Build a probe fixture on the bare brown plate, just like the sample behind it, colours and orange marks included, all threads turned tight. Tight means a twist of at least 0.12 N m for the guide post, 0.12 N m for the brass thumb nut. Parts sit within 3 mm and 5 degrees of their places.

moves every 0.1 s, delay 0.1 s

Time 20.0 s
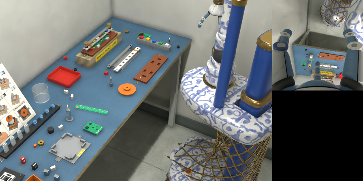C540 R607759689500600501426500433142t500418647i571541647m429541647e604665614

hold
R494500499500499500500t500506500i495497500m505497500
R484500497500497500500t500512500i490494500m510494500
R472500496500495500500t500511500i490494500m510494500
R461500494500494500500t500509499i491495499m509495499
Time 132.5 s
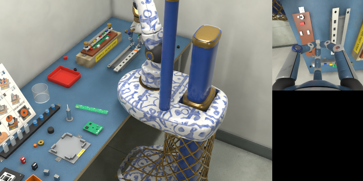C540 R508779679497600497459501591010t500488646i512508646m490507645e504658625

R550503513500496499500t501511495m509497496
R546512510500496499500
R539522508500497500500
R526533506500498500500
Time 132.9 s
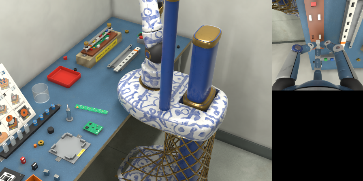C540 R528782684497600496454502589010t500489646i512508647m489507645e509662637

R513540504
R505543501
R501543499e503523529
R500536499e503520523
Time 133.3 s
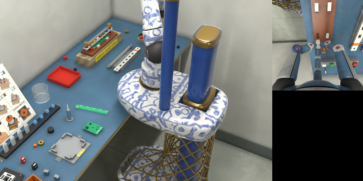C540 R534800686497600496452502588010t500489647i512508647m490507645e510672651

R499525499
R499513499t501511494i486488491m508497496
Rt501511494
Rt501511494
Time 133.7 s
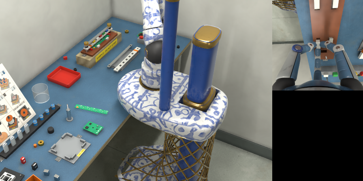C540 R534809686497600496453502588010t500489646i512508647m489507645e512676655

Rt501510495
Rt501510495
R500501501501501500500t501510494
R500503501501502500500t501510494
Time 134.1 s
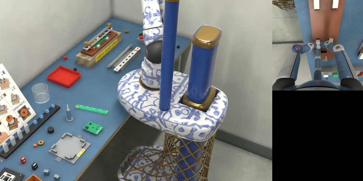C540 R534809686497600497453501588010t500489646i512508647m489507645e512676655

R500505500501502500500t501511494
R500506500t501511495
R500506500t501510495
R500506500t501510495
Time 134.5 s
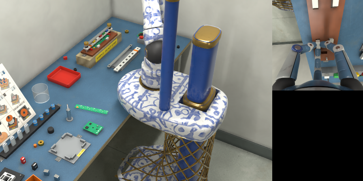C540 R534811686497600498455501589010t500489646i512508647m489507645e513677656

R500505500t501511495
R500503500t501511495m507497497
Rt501511495
Rt501511494
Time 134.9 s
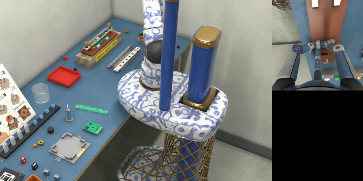C540 R534813686497600498455501589010t500489646i512508647m489507646e513678657

Rt501511494
Rt501511494m508497496
Rt501508496i489491493m506498497
Rt500503499i496497498m502499499
R500500500500501500500t500499500i501500500m499500500
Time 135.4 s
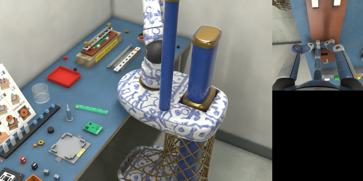C540 R534813686497600498455501589010t500489646i512508647m489507646e513678657

Rt500499500i501500500m499501500
R500500500500500500500t500498500i502500500m498501500
Rt500498500i502501500m498502500
Rt500493499i505502499m495503500
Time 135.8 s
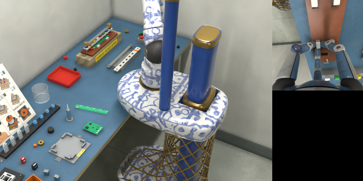C540 R534813686497600498455501589014t500486647i514509647m487507646e513678658

Rt500493499i505503499m495503500
Rt500494500i503501500m496502501
hold
hold
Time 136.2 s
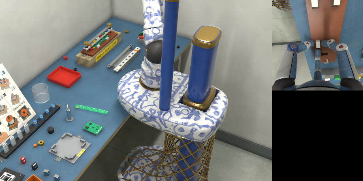C540 R534813686497600498455501589025t500479646i518511646m483510646e513678657

Rm499500500
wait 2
R499494500
R496487501500498500500
R486480506500493500500
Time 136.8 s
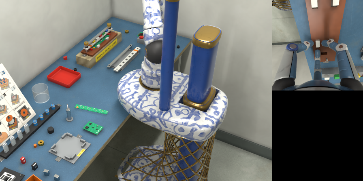C540 R533810686497600498454500589027t500478647i519511647m482510646e512676656

R475476513501488501500
R465475518501484501500
R460475520501481501500
R457475521501479501500
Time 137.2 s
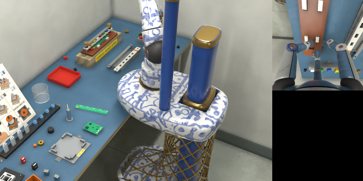C540 R519800693496600499436499577027t500478647i519511647m482510646e505672649

R457475521501479501500
R457476521502479501500e483497490
R457476522502479501500
R456476522502480501500
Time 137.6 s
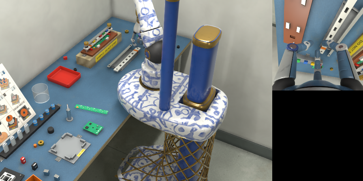C540 R501790701496600500415497553027t500478647i519511647m481510646e498670644

R457476522501479501500
R457476520501479501500
R456478520502479501500
R453481519502478501500
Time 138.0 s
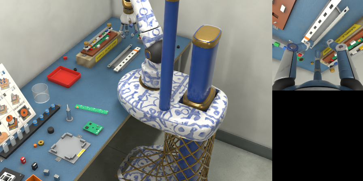C540 R482779710495600500403495525027t500478647i519511647m481510646e493671643

R452485516502478501500
R449490512503477502500
R447495509503476502500
R446498506503475501500
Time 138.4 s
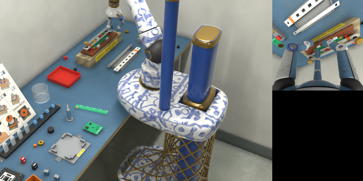C540 R460775715494600501401494491027t500478647i519511647m481510646e488676645

R447500503503474501500
R446500499503473501500
R447501497503472501500e480518502
R448505494503471501500
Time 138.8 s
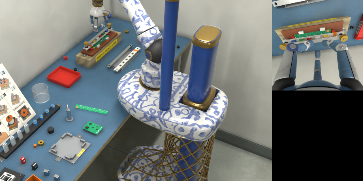C540 R440775715493600502410495458027t500478647i519511647m481510646e482681647

R450509492504470501500
R455515490504471501500
R460521489503472501500
R465526488503473501500
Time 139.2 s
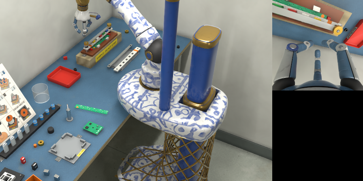C540 R418781710492600503440497420027t500478647i519511647m481510646e472692649

R468529488504474500500
R469530487504475500500
R469531486503475500500
R470530488503475501500
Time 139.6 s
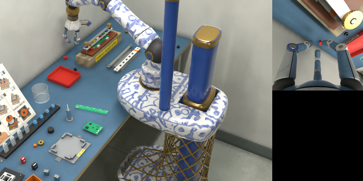C540 R404794705491600504474502403027t500478647i519511647m481510646e465703649

R471529488504476501500
R476524489503480500500
R483517493502485500500
R491509496501492501500
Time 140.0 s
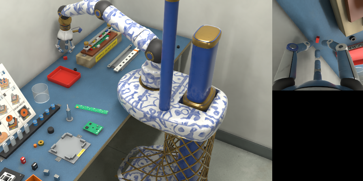C540 R395803700490599505502505400027t500478647i519511647m481510646e461711649

hold
hold
hold
R500504501
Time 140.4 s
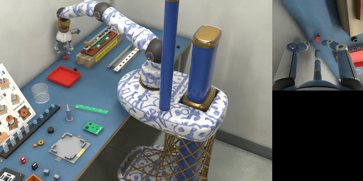C540 R394805700489599505506506400027t500478647i519511647m481510646e460714649

R499508501501499500500
R498512501
R497515501
R497516501
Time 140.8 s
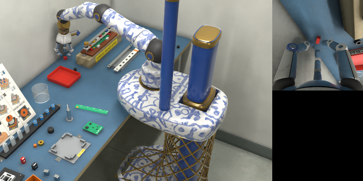C540 R393809700489599506507507400027t500478647i519511647m481510646e459718649

R498515501
R499511500500499500500
R499506500
R500503500500500500500
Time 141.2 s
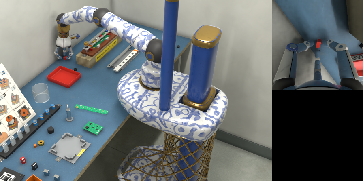C540 R392814700489599506508506401027t500478647i519511647m481510646e458723650

R500501500
hold
Rt500503500i497498500m502499500
Rt500505500i495497500m504498500
Rt500505500
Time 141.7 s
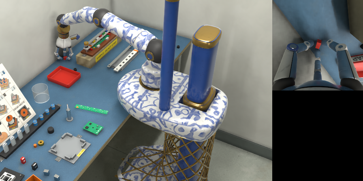C540 R392815700489599506508507401023t500481647i517509647m483510647e458723650

Rt500505500i495497500m504498500
Rt500505500i495497500m504498500
Rt500505500i495497500m504498500
Rt500500499i499500499m504497500
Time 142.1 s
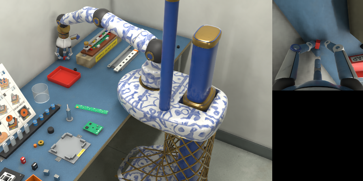C540 R392815700489599506508507401014t500486647i513508648m487508647e458723650

Rt500502499i497498498m501499499
Rt500506497i492495496m505497497
Rt500511496i488492494m509495495
Rt500510496m509495495
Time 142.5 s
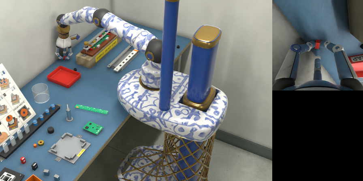C540 R392815700489599506508507401012t500486647i511507647m488507646e458723650

hold
hold
R502493500i490492494
R505484500500501500500
